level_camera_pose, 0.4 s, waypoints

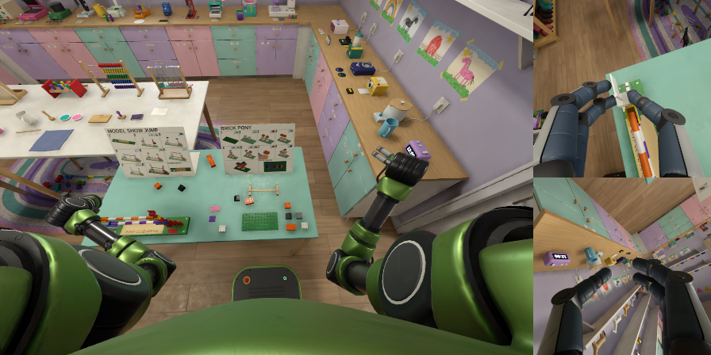R 451 538 433, 8 54 84, -86 -38 33, 29, tips 0 -24 146, 12 22 147, -12 22 146. L -771 726 265, -68 73 -3, 27 29 92, 16, tips 0 15 146, 12 -23 147, -12 -12 147. Base. Head -2 58. Camera 1694, 0 85 53, 100 0 0
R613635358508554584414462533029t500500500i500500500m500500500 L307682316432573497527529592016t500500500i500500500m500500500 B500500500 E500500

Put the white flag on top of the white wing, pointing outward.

R613635358508554584414462533028t500499499 L308682316431572496524529593001t500494498m500510496 E499500
